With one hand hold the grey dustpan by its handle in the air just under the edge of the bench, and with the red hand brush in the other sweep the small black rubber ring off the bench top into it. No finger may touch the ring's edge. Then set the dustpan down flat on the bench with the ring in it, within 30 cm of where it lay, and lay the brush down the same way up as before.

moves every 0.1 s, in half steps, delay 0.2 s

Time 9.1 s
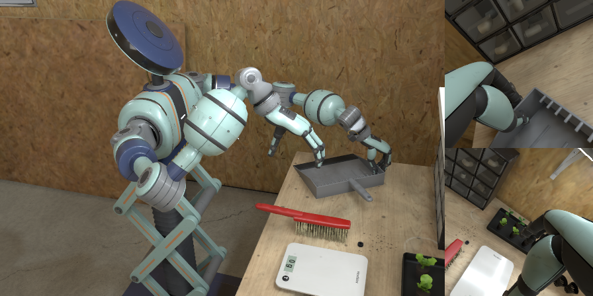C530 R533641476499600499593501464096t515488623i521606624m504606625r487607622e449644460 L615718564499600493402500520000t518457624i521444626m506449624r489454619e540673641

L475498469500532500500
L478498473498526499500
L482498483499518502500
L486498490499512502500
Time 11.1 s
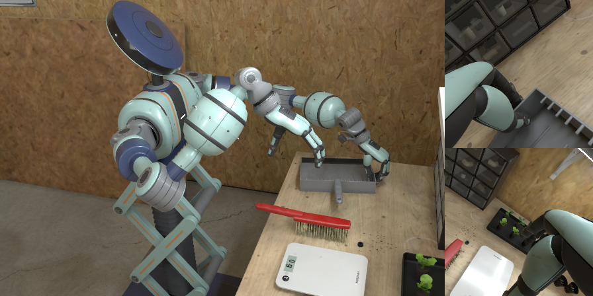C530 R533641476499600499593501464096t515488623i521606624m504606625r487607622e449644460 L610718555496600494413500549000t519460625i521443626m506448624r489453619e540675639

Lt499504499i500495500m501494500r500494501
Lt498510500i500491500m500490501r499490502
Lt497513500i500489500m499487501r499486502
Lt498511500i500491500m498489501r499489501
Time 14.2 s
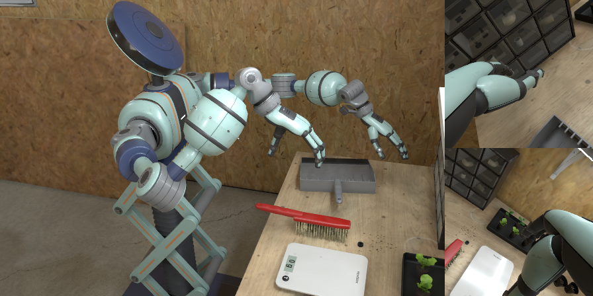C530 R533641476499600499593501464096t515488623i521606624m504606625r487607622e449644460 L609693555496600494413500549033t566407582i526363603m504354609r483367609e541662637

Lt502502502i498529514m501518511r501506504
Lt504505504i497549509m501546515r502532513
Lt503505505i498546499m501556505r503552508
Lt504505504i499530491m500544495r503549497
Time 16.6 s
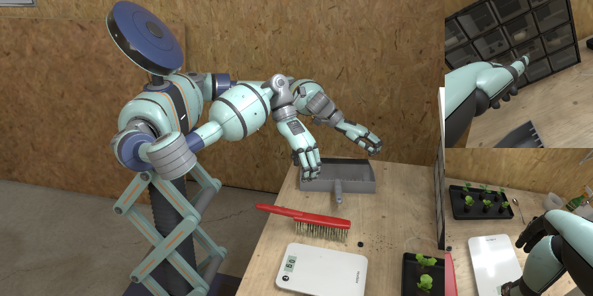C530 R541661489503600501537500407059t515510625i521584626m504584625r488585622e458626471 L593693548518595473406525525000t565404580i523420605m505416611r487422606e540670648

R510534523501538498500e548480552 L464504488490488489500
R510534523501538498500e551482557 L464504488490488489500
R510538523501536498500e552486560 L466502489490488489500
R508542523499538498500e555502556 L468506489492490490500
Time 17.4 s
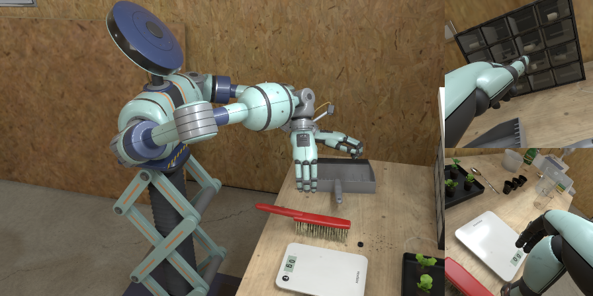C530 R547678499506600498480500402059t515510625i521584626m504584625r488585622e474620490 L580694542538586466409542505000t565404580i523420605m505416611r487422606e539677643

R501552511500516500500 L490512497499498498500
R497538505 L494510500
R496518501 L496504501
hold
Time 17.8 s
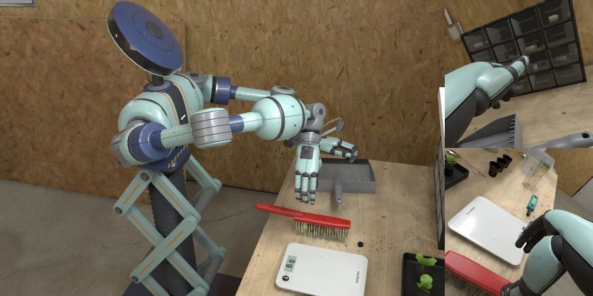C530 R549690502506600497465500406059t515510625i521584626m504584625r488585622e480626492 L578697541541584465411545501000t565404580i523420605m505416611r487422606e539679642

hold
hold
hold
hold
R493498502
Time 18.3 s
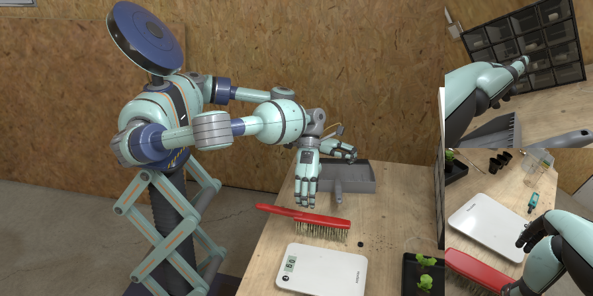C530 R549692501506600497465500406059t515510625i521584626m504584625r488585622e480627492 L578698541541584465410545501000t565404580i523420605m505416611r487422606e539679642

R493496502
hold
hold
L498498499
hold
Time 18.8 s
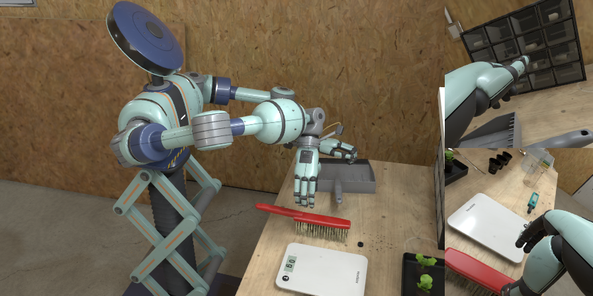C530 R549691502506600497465500406059t515510625i521584626m504584625r488585622e479626492 L578698541541584465410545501000t565404580i523420605m505416611r487422606e539679642

R496504501 L496504499
R498514501 L495516495
R498528499 L495534488
R501540498 L494554482
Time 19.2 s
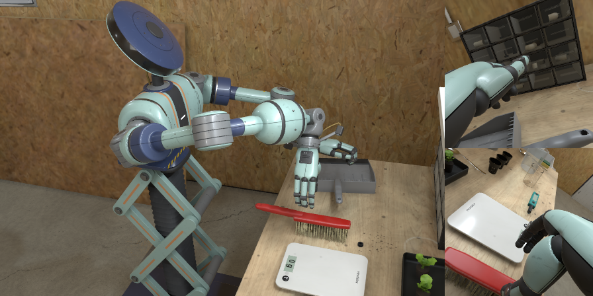C530 R549693502506600497465500406059t515510625i521584626m504584625r488585622e480627492 L578699541541584465411545501000t565404580i523420605m505416611r487422606e539680641

R501548498 L496564478e490532477
R498548499 L494564478e489530472
R496544499 L494558482e488530474
R496538501 L493550486e488528476
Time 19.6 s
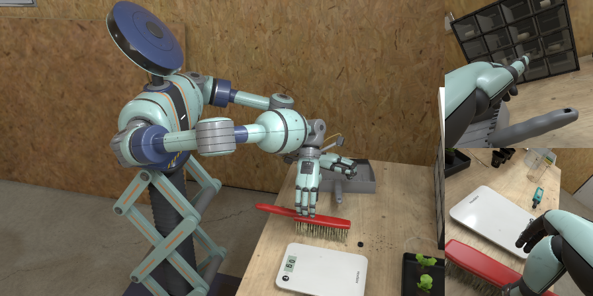C530 R550703501506600497465500406059t515510625i521584626m504584625r488585622e482632491 L578712536541584465410545501000t565404580i523420605m505416611r487422606e537686637

R496532501 L495538488e489522478
R498526501 L494532490e491518481
R498518501 L495522495
L496510499
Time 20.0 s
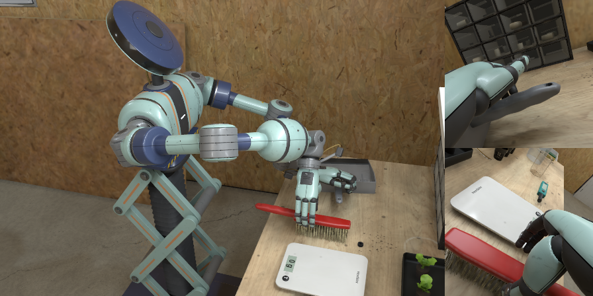C530 R550710501506600497465500406059t515510625i521584626m504584625r488585622e483636491 L577722533541584465410544501000t565404580i523420605m505416611r487422606e535691634

hold
hold
R496498501
L496498499
L492500500
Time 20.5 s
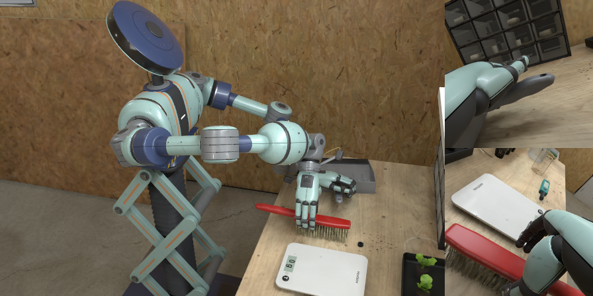C530 R549711501506600497465500406059t515510625i521584626m504584625r488585622e483636491 L577724533541584465410544501000t565404580i523420605m505416611r487422606e535692634

L488504499
L488506499
L488504499
L487504501
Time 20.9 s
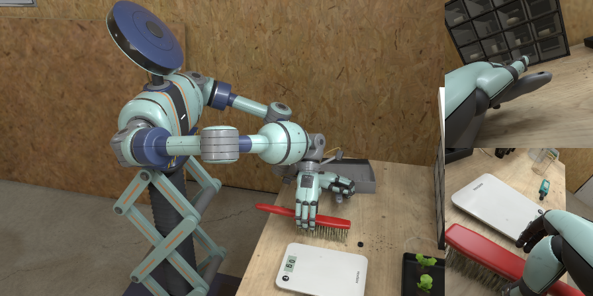C530 R550711501506600497465500406059t515510625i521584626m504584625r488585622e484636491 L575725532541584465410545501000t565404580i523420605m505416611r487422606e534692634

L487504501
L488506499
L488508499
L486508498
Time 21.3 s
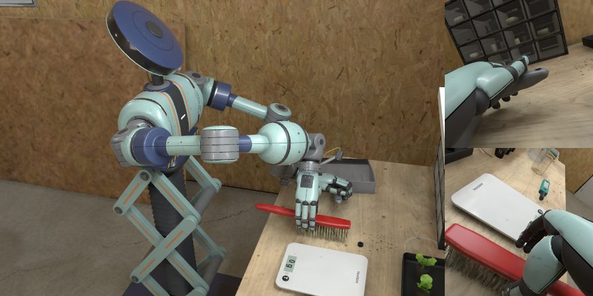C530 R549711501506600497465500406059t515510625i521584626m504584625r488585622e484636491 L573726532542584465411545501000t565404580i523420605m505416611r487421606e534693633

L499498502
hold
Lr500502499
L498500499
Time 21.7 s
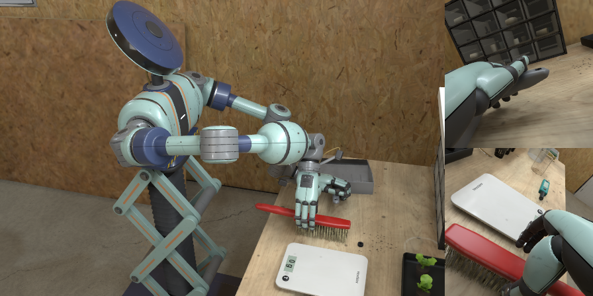C530 R549711501506600497465500406059t515510625i521584626m504584625r488585622e484636491 L573726532541584465410545501000t565404580i523420605m505416611r487421606e534693633

hold
hold
R496498501t500501500i500499500m500499500r500499500 L498500501i500504498m500505498
R495496503t500504500i500496500m500495500r500495500 Li499513493m500514493
Li499513493m500514492
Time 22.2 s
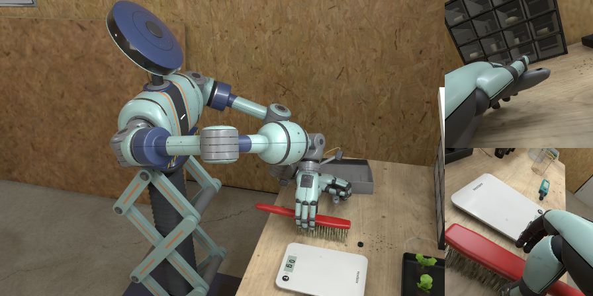C530 R549711501506600497465500406059t515510625i521584626m504584625r488585622e483636491 L573726532541584465410545501000t565404580i523420605m505416611r487422605e534694633

Rt500504500i500495500m500495500r500495500 Li499512492m500513491
Rt500504500i500495500m500495500r500495500 Li500510491m500511490
Rt500504500i500495500m500495500r500495500 Li500499500m500510490
Rt500504500i500494500m500495500r500495500 Lm500508489
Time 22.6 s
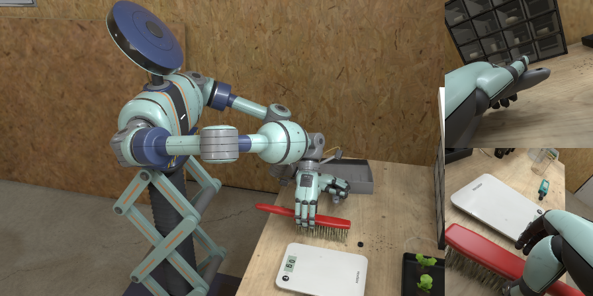C530 R549711501507600497465500406050t515514625i521579626m504578625r488579622e483636491 L573726532541584465410545501000t565404580i522435596m505433601r487422605e534694633

Rt500504500i500494500m500495500r500495500 Li500495504m500507489
Rt500504500i500494500m500495500r500495500 Li500502499m500502498r500505496
Rt500505500i500494500m500495500r500495500 Li500503498m500501499r500507496
Rt500505500i500494500m500495500r500495500 Li500504497m500501498r501507496
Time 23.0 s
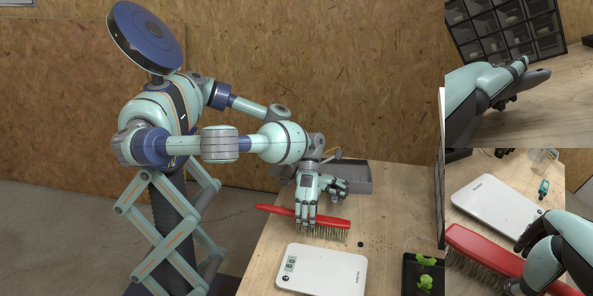C530 R549711501506600497465500406039t515518625i521572626m504572625r488573622e483636491 L573726532541584465410544501000t565404579i522433597m505444587r487423605e534694633

Rt500501500i500494500m500495500r500495500 Li500504496r501506496
Rt500510498i500495498m500498499r500494500 Li500505495m500502496r501507496
Rt502529491i500487495m500495497 Li500505495m500502495r500507496
Rt504544482i499479491m500490495r500494498 Li500504496m500502496r500505496
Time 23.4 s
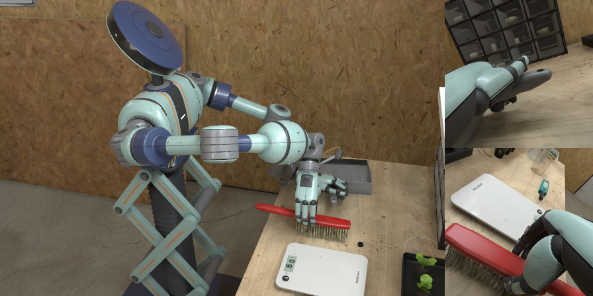C530 R549711501506600497465500406033t515519625i521567626m504567626r488567622e483636491 L573726532541584465410544501000t565404579i522439593m505445585r488432599e534694633

Rt505546479i499475490m500488495r501492497 Li500503496m500502496r500505496
Rt504545480i499473490m501487495 Li500503495m500502496r500505495
Rr501493498 Li500503495m500502495r500505495
Rt502544480i499472489 Li500503495r500505495
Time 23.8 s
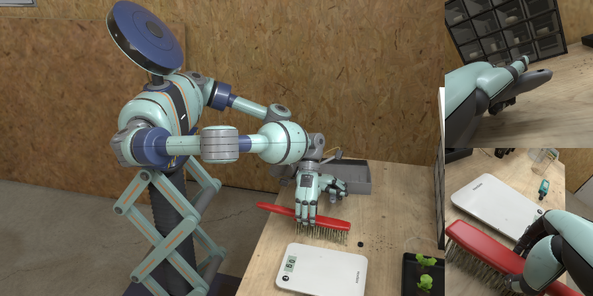C530 R549711501506600497465500406029t517523624i521568625m504567625r488566622e483636491 L573726532541584465410544501000t565404579i522443589m505447582r488438594e534694633

Li500503496m500502495
Li500503495r500503496
Li500502496m500501496r500502497
Li500502497m500501496
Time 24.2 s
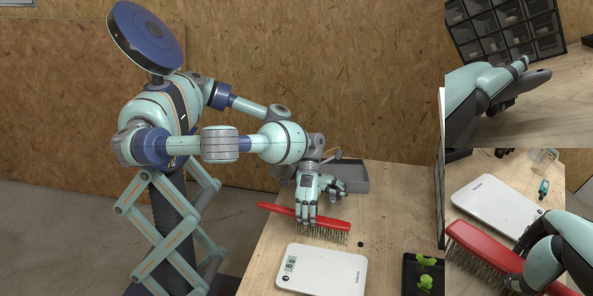C530 R549711501506600497465500406029t517523624i521567625m505567625r488566622e483636491 L573726532541584465410544501000t565404579i522447586m505450580r488443588e534694633

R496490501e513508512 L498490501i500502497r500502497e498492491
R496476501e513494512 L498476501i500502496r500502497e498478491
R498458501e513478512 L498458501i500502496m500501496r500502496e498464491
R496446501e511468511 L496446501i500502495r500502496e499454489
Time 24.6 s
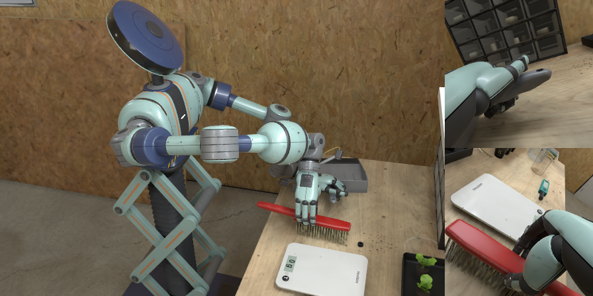C530 R549710501506600497465500406029t517523624i521567625m505567625r488566622e483634491 L573725532541584465410544501000t565404579i522449584m505451579r487446584e534692634

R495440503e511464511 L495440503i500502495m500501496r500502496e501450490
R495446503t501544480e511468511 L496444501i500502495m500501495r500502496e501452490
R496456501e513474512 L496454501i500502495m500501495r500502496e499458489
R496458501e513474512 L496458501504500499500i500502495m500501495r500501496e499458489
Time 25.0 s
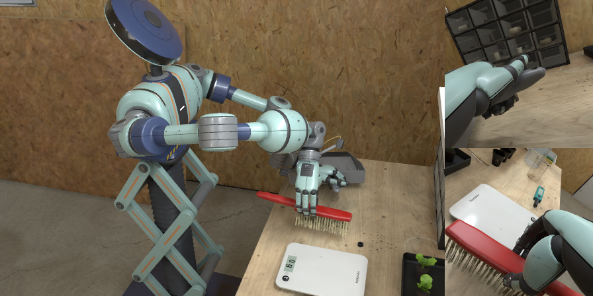C530 R549699501506600497465500406029t517523624i521567625m505567625r488566622e483623491 L573713532541584464411545500000t565403578i522452582m505454577r488448579e534682634

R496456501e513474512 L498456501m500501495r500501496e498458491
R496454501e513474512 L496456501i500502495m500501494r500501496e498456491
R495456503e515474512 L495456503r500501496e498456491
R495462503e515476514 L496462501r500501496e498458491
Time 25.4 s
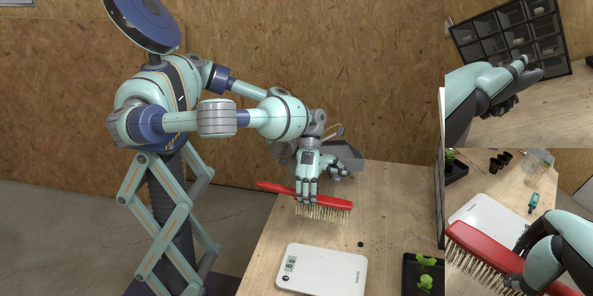C530 R549690501506600497465500406029t517523624i521567625m505567625r488566622e483614491 L574704532542584465411545501000t565403578i522454580m505455576r488450575e534673633

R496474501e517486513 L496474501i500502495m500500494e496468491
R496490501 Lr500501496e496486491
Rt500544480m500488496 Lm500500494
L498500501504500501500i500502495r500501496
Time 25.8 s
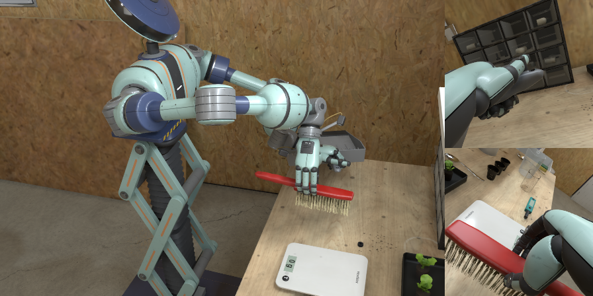C530 R549683501506600497465500406029t517523624i521567625m505567625r488566622e483608491 L573698532542584465411545501000t566404578i522455579m505457574r488451573e533666633

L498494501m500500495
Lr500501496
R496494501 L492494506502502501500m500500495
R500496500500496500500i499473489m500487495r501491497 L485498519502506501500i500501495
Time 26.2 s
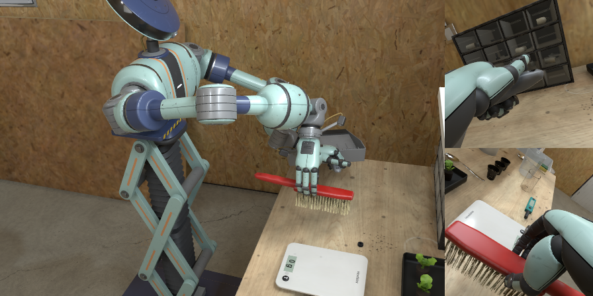C530 R549684501506600497465500406029t516523624i521567625m504567625r488566622e483608491 L574698532542584465411545501000t566404578i522456579m505457574r488453571e533666633

R502498499500492500500 L476502535504514501500r500501496
R507502498498490499500 L467506555504522501500m500500494e506496572
R509502496498486499500 L459508570502528501500e502492592
R512504495498484499500i495475490r500491497 L450510578502532501500r500500496e497490605
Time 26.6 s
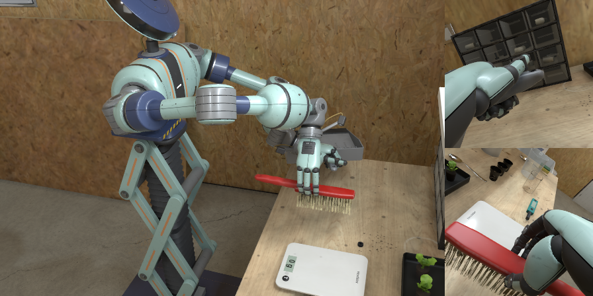C530 R550684500506600498469500405029t515522624i524566625m504567625r488567622e483609491 L570699537539584462411544508000t566404578i521456578m505457573r488454570e534667644

R515504492498480499500 L448510579504532501500m500500494e490486607
R517506490498478499500 L448510577504532501500r500500496e483484603
R520506489498478499500 L449508575504534501500e478476600
R520508489498476499500 L447512573504534501500r500500496e473474592
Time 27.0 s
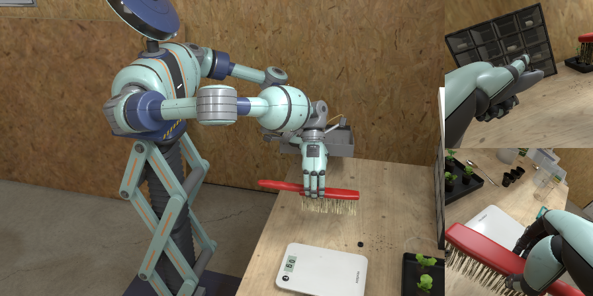C530 R555686499506600497482498402029t514522624i519567625m503567625r488566622e484609490 L560702553529584454415544528000t566404578i521456578m505458573r488454570e531665668

R519508491498476499500 L447510573502534501500m501500494e469470587
R519508491498476499500 L448510571502534501500i500501495r500500496e466468582
R520508489498476499500 L447510569504532501500e464468571
R520506489499476498500 L447512567504532499500e465468563
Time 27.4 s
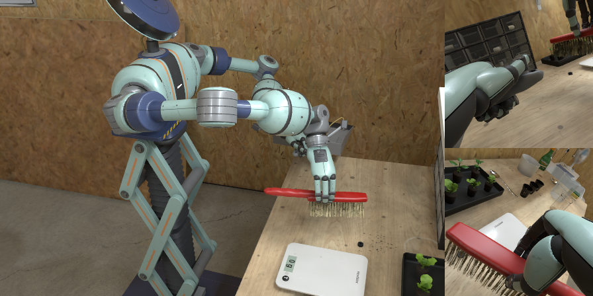C530 R560688496506600497500497400029t514522624i519567625m503567625r487566621e484611490 L549704569516584449425544549000t566404578i521456578m505458572r488455569e523659691

R520506489499476498500 L448512565502532499500r500500496e464466557
R517508490498476499500 L446512562502532501500m500500494e466466549
R519506491498476499500 L447510560502532501500e469468539
R520508489499476498500 L447512558502532499500r500500496e473472532
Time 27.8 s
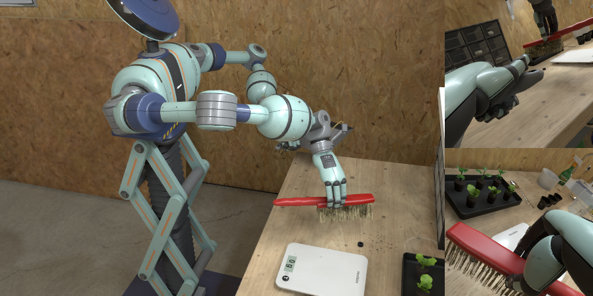C530 R565691493507600497518495402029t514522624i519567625m503567625r487566621e483612489 L537707582503585447439544566000t566404578i521457578m505458572r488455569e512652706

R520508489497478497500 L445512558502532499500e477472525
R518508488496478499500 L444512555502532501500
R519506491498476499500 L445512552502532501500r500500496
R520508489499476498500 L443514551502532499500e492480506
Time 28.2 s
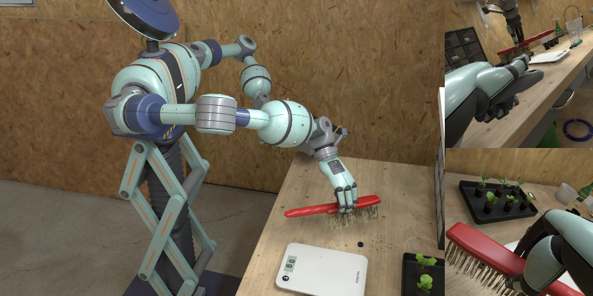C530 R571694491508600496535493406029t514522624i519567625m503567625r487566621e483614487 L526710595491585448456543579000t566404578i521457578m505458572r488455569e503645715

R520508489499476498500 L443514549502532499500e493490504
R517506490499476498500 L439518552504534499500e492492506
R517506490499476498500 L443514549502532499500r500500496e495494505
R518508488499476498500 L444512545502532499500e500498500
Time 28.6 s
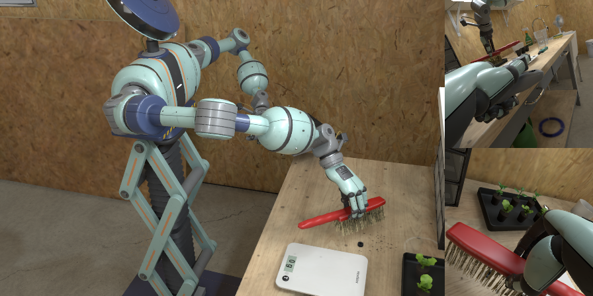C530 R576696488509599496551492415029t514522624i519567625m503567625r487566621e482617486 L514713606478585452476543587000t567404578i521457578m505458572r488456569e497641719

R518508488499478498500 L445510543501532498500e505498497
R518508488499478498500 L444512541501530498500
R517508490499476498500 L444510539502530499500m500500494
R517506490499476498500 L442510538502530499500
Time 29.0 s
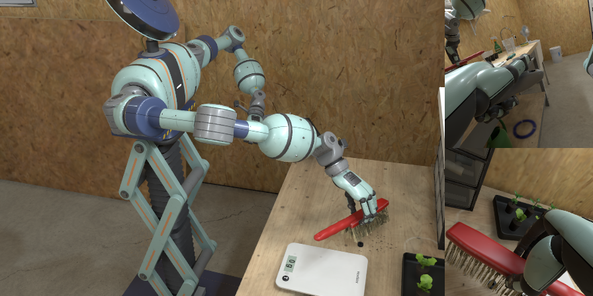C530 R581699485511599497566490425029t514522624i519567625m503567625r487566621e482620484 L502715616468585459497543590000t567404578i521457578m505458572r488456568e493639721

R517504490499476498500 L443510536501532496500
R514506493499478498500 L441510534501532498500
R512504493499482498500 L443510535501530498500
R508504494499486498500 L446508533501528498500
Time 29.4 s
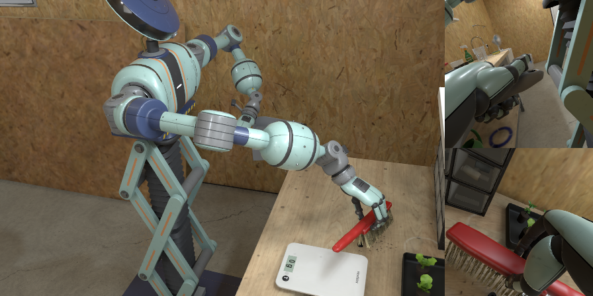C530 R586701482512599498578489438029t514522624i519567625m503567625r487566621e482624484 L490718624460586468518542589000t567404578i521457578m505459572r488456568e492639722

R503502497499488498500 L451508528501526498500
R501500498500490500500 L461506523501520496500
R498498499500494500500 L474502514501512496500
L486500507501506498500
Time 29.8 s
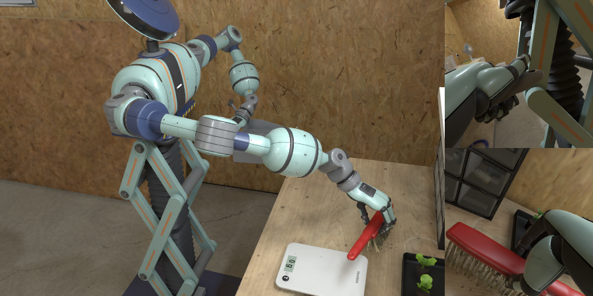C530 R589703481514599499584488447029t514522624i519567625m503567625r487566621e482626483 L479721631454586477535542584000t567404578i521457578m505459572r488456568e491640722

R493496502 L495498503499502498500
L498498501497500495500
hold
hold
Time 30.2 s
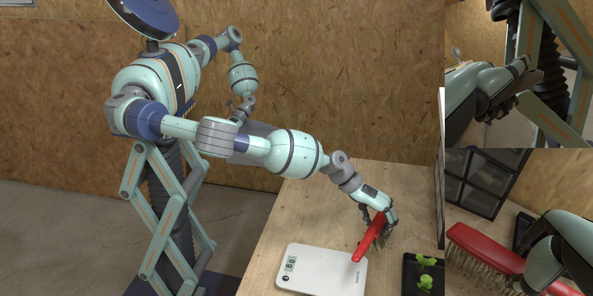C530 R590703480513599499585488449029t514522624i519567625m503567625r487566621e482627484 L477721632453586479539542582000t566404578i521457578m505459572r488456568e491640722

R491498504 L495514503495498497500
R491500504 L493534504492498498500
R493502504 L493550504492498498500r500500496
R493502504 L493560502
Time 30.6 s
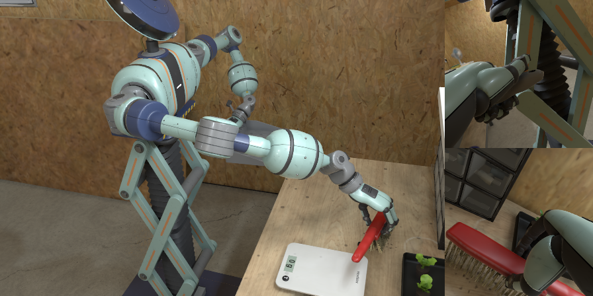C530 R590703481513599499585488449029t514522624i519567625m503567625r487566621e482627484 L476724632454586476538543582000t567404578i521457578m505459572r488456568e493641721

R493504502502502499500 L496564501
R491506502 L500564500
R491506502 L507558498498500493500i501501495
R491504504 L516550496496500491500
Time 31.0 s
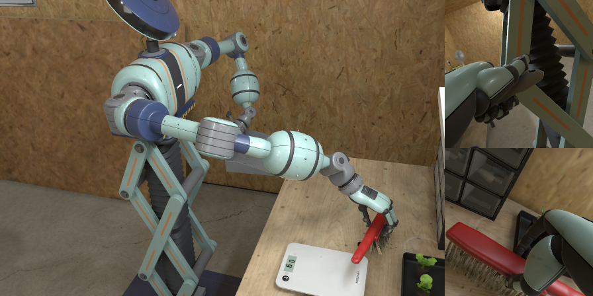C530 R590705481514599500585488448029t514522624i519567625m503567625r487566621e482628484 L476737632453584474537546581000t567404578i521457578m505459572r488456568e501649716

R492504506 L525540492497500489500
R493504504501502498500 L532532490497500487500
R491504504 L534526488495500486500i500501495
R491502504 L535524486495500486500
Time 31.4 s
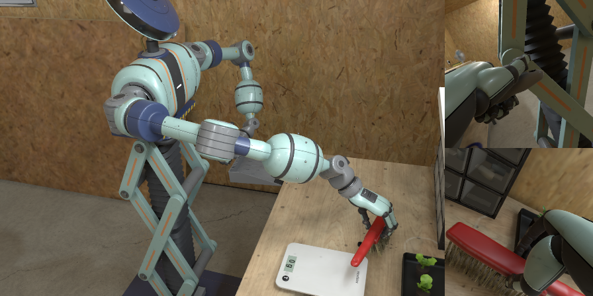C530 R590707481514599500585488448029t514522624i519567625m503567625r487566621e483629484 L480748631457586472539546580000t567404578i522457578m505459572r488456568e505655711

R491500504 L530520489495500486500
R491500504 L525516492497500489500
L513508497498500491500
hold
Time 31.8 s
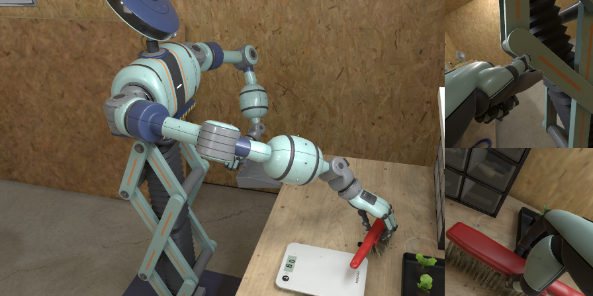C530 R590708481515599500584488447029t514522624i519567625m503567625r487566621e483630484 L488753628464588469543545578000t567404578i522457578m505459572r488456568e508658708

Ri502473490m501488496r500493498
hold
Ri499475490
R493498502i494479492r500492497
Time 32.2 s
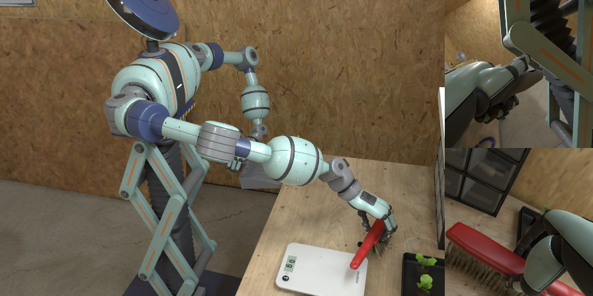C530 R590709481515599500584488447029t514522624i524566625m503567625r487567622e483630484 L489754628465589469544544578000t567404578i522457578m505459572r488456568e508658708

R493502502 L498498499
R491504504t506546480i497477491
R491504504
R491504504
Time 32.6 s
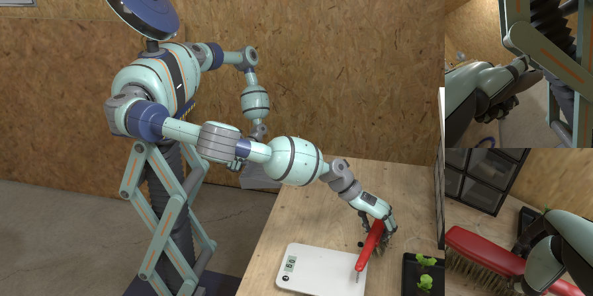C530 R590709481515599501584488447030t512522624i523566625m503567625r486567622e483631484 L489754627465589469544544578000t567404578i522457578m505459572r488456568e508658708

R491504502
R491504502
R489504503t507546480
R491496504
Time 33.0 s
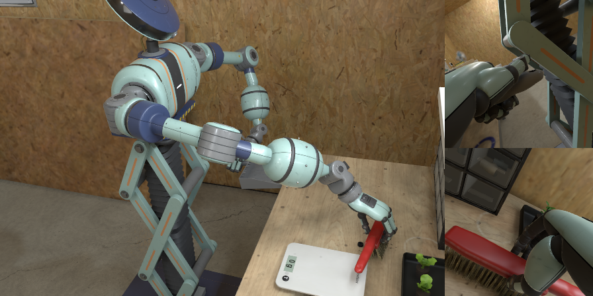C530 R590711481515599500584488447029t512522624i523566625m503567625r486567622e483632485 L489754627465589469544544578000t567404578i522457578m505459572r488456568e508658708

R491496504
hold
hold
Rt508546479i497476490
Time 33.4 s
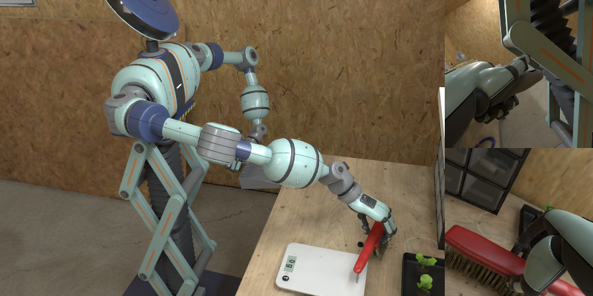C530 R590711481515599500584488447030t513522624i523566625m503567625r486567621e483632485 L489754627465589469544544578000t567404578i522457578m505459572r488456568e508658708

hold
R489496503500502500500
R486496507500508500500
R481498509500514500500t505545480i497474490r501494498
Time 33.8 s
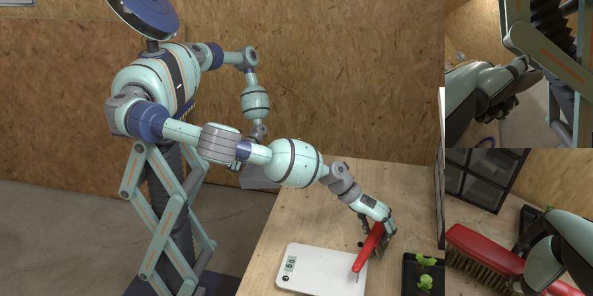C530 R590711481515599501584488447029t515522624i523567626m503566625r487566621e483632485 L489754627465589469544544578000t567404578i522457578m505459572r488456568e508658708

R476498512500518500500
R473498516502524501500
R473498516502526501500
R474498518499526502500i499472489m502488495
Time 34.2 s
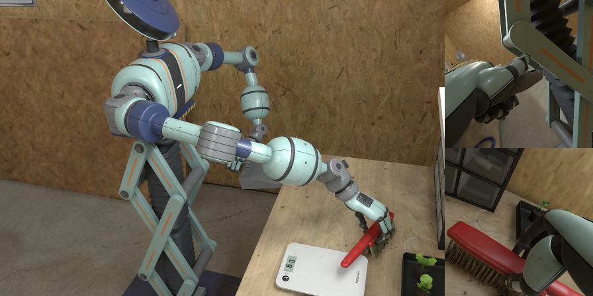C530 R587711483515599499577488438029t516523624i521568626m503566625r487565621e483630485 L489754627465589469544544578000t567404578i522457578m505459572r488456568e508658708

R475498516499528502500
R474500518502528501500
R474498520502526501500
R474498520499526502500
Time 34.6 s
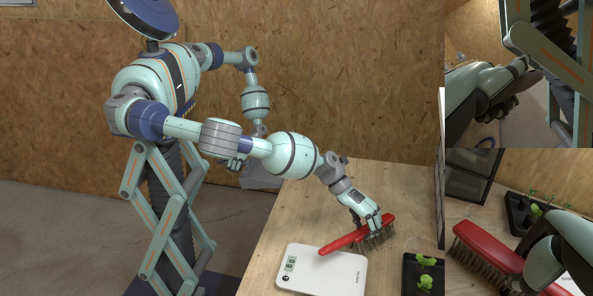C530 R583711486515599497563488423029t517523624i517568625m504566625r487563620e485629487 L489754627465589469544544578000t567404578i522457578m505459572r488456568e508658708

R474498520499526502500t502545480m501489496
R475498524502526501500
R477498531502526501500
R476498535499526502500
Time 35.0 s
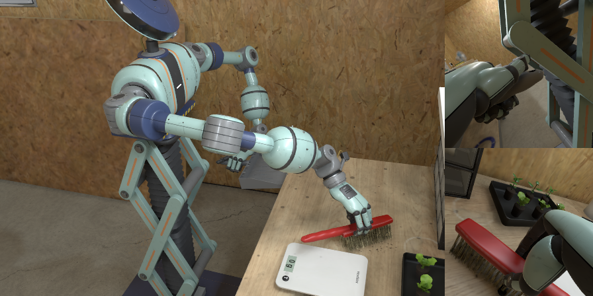C530 R578711490514599495547489412029t517522624i516568625m504566625r487563620e487628490 L489754627465589469544544578000t567404578i522457578m505459572r488456568e508658708

R475498547499526502500
R474498559502526501500t501545480i504471489r501498500
R473498569502522501500
R474498574501518502500t501545480i499472489m500489496
